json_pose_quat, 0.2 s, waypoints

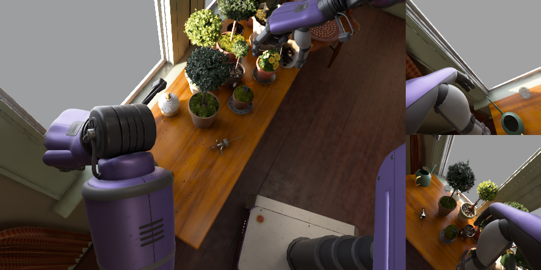R 506 -553 297, -6 0 -100, 100 -5 -6, 97, tips 27 -4 218, 27 161 219, 11 76 130, -17 70 116, -38 68 105. L 907 18 375, -1 -3 -100, -100 2 1, 146, tips 27 5 218, 41 -165 219, 11 -169 219, -18 -70 116, -37 -68 105. Camera 599 203 1062, 8 -42 -90, -95 -30 5
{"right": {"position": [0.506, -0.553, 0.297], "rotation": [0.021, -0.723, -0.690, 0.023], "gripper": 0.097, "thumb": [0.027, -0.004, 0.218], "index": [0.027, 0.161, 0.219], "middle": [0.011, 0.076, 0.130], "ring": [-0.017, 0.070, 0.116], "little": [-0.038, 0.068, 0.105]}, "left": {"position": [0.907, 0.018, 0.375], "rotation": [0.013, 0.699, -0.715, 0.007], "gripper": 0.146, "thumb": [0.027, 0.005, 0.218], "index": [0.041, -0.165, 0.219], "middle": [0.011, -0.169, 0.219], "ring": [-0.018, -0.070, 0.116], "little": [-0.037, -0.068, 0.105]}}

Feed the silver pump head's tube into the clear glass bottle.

{"right": {"position": [0.499, -0.534, 0.285], "rotation": [0.039, -0.732, -0.678, 0.055], "gripper": 0.079, "thumb": [0.027, 0.009, 0.218], "index": [0.027, 0.148, 0.219], "middle": [0.011, 0.076, 0.131], "little": [-0.037, 0.068, 0.105]}, "left": {"position": [0.910, 0.005, 0.359], "rotation": [0.030, 0.693, -0.720, 0.020], "gripper": 0.126, "thumb": [0.027, -0.006, 0.218], "index": [0.041, -0.153, 0.219], "middle": [0.011, -0.157, 0.219], "ring": [-0.017, -0.070, 0.115]}}
